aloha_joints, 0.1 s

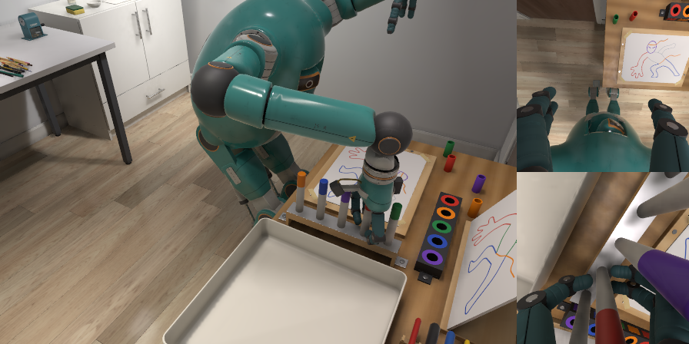R joints 102 100 -79 95 106 -82 -107, 485 -452 852, -3 6 -100, -58 81 7, 21, tips 0 -21 130, 12 18 131, -12 15 131. L joints 140 45 -53 97 -58 115 6, 371 23 1128, 0 0 -100, 0 -100 0, 126, tips 0 75 145, 12 -74 147, -12 -74 147. Torso joints 361. Base. Camera 594 -1041 1424, -42 68 -60, 86 51 -1
[2.449, 0.790, -0.932, 1.691, -1.014, 2.014, 0.100, 1.00, 0.000, 0.075, 0.145, 0.012, -0.074, 0.147, -0.012, -0.074, 0.147, 1.788, 1.748, -1.375, 1.659, 1.851, -1.433, -1.873, 0.16, 0.000, -0.021, 0.130, 0.012, 0.018, 0.131, -0.012, 0.015, 0.131, 0.361, 0.000, 0.000, 0.000]

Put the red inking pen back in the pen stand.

[2.449, 0.790, -0.932, 1.691, -1.014, 2.014, 0.100, 1.00, 0.000, 0.075, 0.145, 0.012, -0.074, 0.147, -0.012, -0.074, 0.147, 1.788, 1.748, -1.376, 1.659, 1.851, -1.433, -1.873, 0.19, 0.000, -0.021, 0.130, 0.012, 0.021, 0.131, -0.012, 0.020, 0.131, 0.361, 0.000, 0.000, 0.000]
